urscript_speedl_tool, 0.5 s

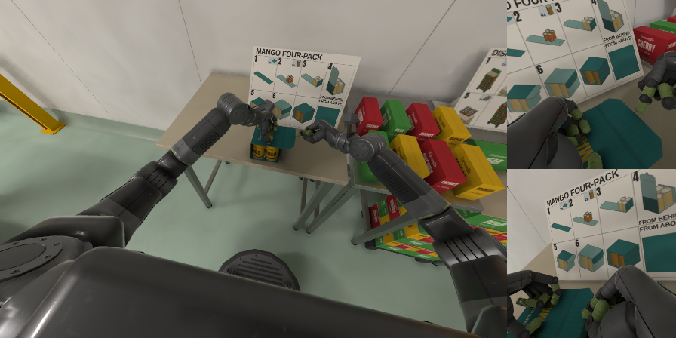R 165 446 451, -83 52 17, 21 1 98, 0, tips 21 44 80, 17 48 125, 6 44 74, -10 40 66, -22 39 60. L 74 467 471, 43 88 -18, -38 0 -93, 17, tips 17 -24 106, 17 -69 108, 6 -43 74, -10 -40 66, -22 -39 59. Base. Head 12 54. Camera 556, -1 83 56, 100 1 0

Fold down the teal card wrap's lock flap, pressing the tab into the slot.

speedl(in_tool([-0.043, 0.001, 0.061, 0.00, -0.05, 0.00]), a=5) # right
rq_move(255) # right
set_thumb([0.000, 0.000, 0.000]) # right
set_index([0.000, 0.000, 0.000]) # right
set_middle([0.000, 0.000, 0.000]) # right
set_ring([0.000, 0.000, 0.000]) # right
set_little([0.000, 0.000, 0.000]) # right
speedl(in_tool([-0.001, 0.000, 0.000, 0.00, 0.00, 0.00]), a=5) # left
rq_move(206) # left
set_thumb([0.000, 0.000, 0.000]) # left
set_index([0.000, 0.000, 0.000]) # left
set_middle([0.000, 0.000, 0.000]) # left
set_ring([0.000, 0.000, 0.000]) # left
set_little([0.000, 0.000, 0.000]) # left
set_base([0.000, 0.000, 0.000])
set_head([0.00, 0.00])
